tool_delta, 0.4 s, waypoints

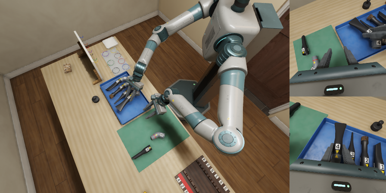R -131 935 428, -36 79 -49, -75 7 66, 36. L 1 880 286, -55 82 -16, -27 1 96, 51. Camera 995, -1 90 43, 100 1 0

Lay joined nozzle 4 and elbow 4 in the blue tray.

R482502524500500500490 L510384517512494488500
